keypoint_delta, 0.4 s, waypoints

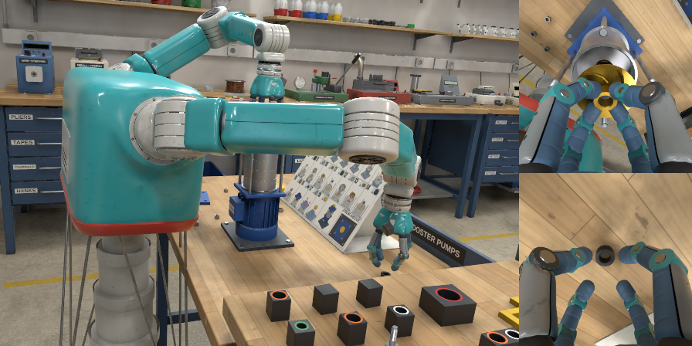R 321 453 952, 0 100 -1, -35 1 93, 37, tips 0 -26 123, 26 0 123, 0 25 123, -25 0 123. L 27 203 1145, 0 100 -1, 94 1 33, 15, tips 0 14 123, 14 0 123, 0 -14 122, -14 0 123. Base. Camera 498, 2 27 96, 100 -7 0

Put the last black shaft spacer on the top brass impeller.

R500506500502501495499501503t500500500i500500500m500501500r500500500 L499503500486500496514500506t500488493i480500488m500519489r520500488 B500500500
